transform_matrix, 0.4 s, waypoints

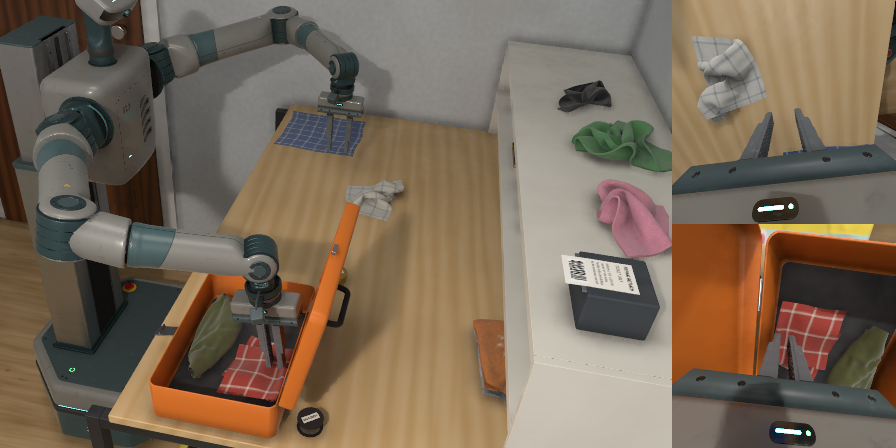R 649 -540 64, 13 0 -99, -99 0 -13, 14. L 619 293 118, 0 1 -100, -100 0 0, 40. Base. Camera 884 -1458 1068, -12 81 -57, 98 19 6
right matrix: 0.005 -0.991 0.133 0.649 -1.000 -0.004 0.004 -0.540 -0.003 -0.133 -0.991 0.064; gripper: 0.014
left matrix: 0.004 -1.000 -0.002 0.619 -1.000 -0.004 0.007 0.293 -0.007 0.002 -1.000 0.118; gripper: 0.040
base: 0.000 0.000 0.000

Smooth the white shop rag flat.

right matrix: 0.004 -0.996 0.086 0.615 -1.000 -0.003 0.004 -0.524 -0.004 -0.086 -0.996 0.112
left matrix: 0.004 -1.000 -0.002 0.620 -1.000 -0.004 0.005 0.293 -0.005 0.002 -1.000 0.118
